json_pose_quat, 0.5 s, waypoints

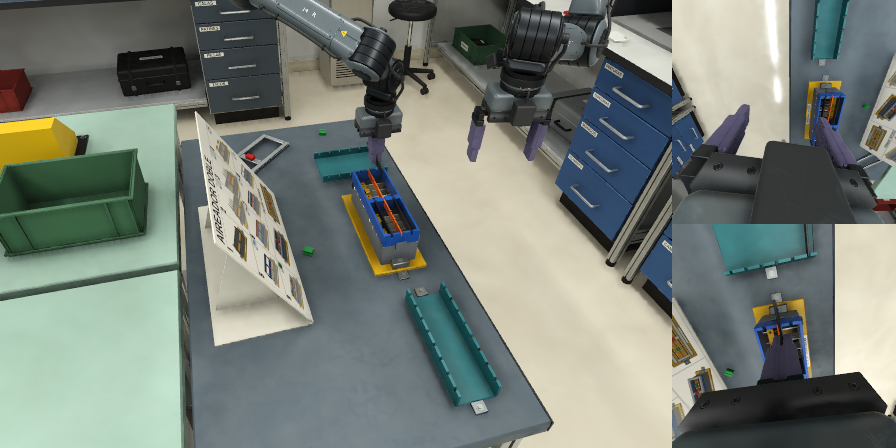R 234 -245 996, -4 -1 -100, -21 98 0, 2. L 461 -53 1155, 0 0 -100, 0 -100 0, 94. Base. Camera 1167 -388 1631, -74 4 -67, 5 100 1
{"right": {"position": [0.234, -0.245, 0.996], "rotation": [0.022, 0.106, -0.994, 0.000], "gripper": 0.002}, "left": {"position": [0.461, -0.053, 1.155], "rotation": [0.000, -1.000, 0.000, -0.001], "gripper": 0.094}, "base": [0.000, 0.000, 0.000]}

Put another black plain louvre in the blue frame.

{"right": {"position": [0.270, -0.224, 0.978], "rotation": [0.027, 0.106, -0.994, 0.005], "gripper": 0.000}, "left": {"position": [0.461, -0.053, 1.154], "rotation": [0.000, -1.000, 0.000, 0.000]}}
